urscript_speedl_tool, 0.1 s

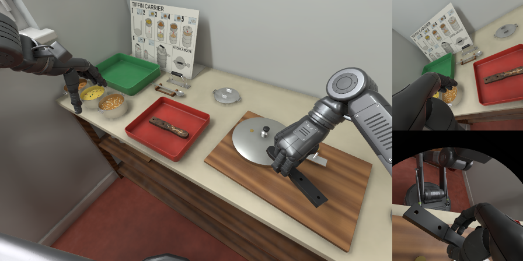R 211 454 265, 0 100 0, -90 0 -45, 25, tips 15 25 124, 24 65 125, 7 66 125, -10 40 62, -21 38 55. L -309 316 429, 0 100 0, -22 0 -97, 96, tips 15 12 123, 21 -106 124, 4 -106 125, -13 -107 122, -28 -104 102. Base. Camera 1368, -5 75 67, 100 7 0

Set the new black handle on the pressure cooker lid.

speedl(in_tool([0.001, -0.046, -0.008, -0.01, 0.01, 0.82]), a=5) # right
rq_move(226) # right
set_thumb([0.000, 0.000, 0.000]) # right
set_index([0.000, 0.000, 0.000]) # right
set_middle([0.000, 0.000, 0.000]) # right
set_ring([0.000, 0.000, 0.000]) # right
set_little([0.000, 0.000, 0.000]) # right
speedl(in_tool([0.000, 0.000, 0.000, 0.00, 0.00, 0.00]), a=5) # left
rq_move(0) # left
set_thumb([0.000, 0.000, 0.000]) # left
set_index([0.000, 0.000, 0.000]) # left
set_middle([0.000, 0.000, 0.000]) # left
set_ring([0.000, 0.000, 0.000]) # left
set_little([0.000, 0.000, 0.000]) # left
set_base([0.000, 0.000, 0.00])
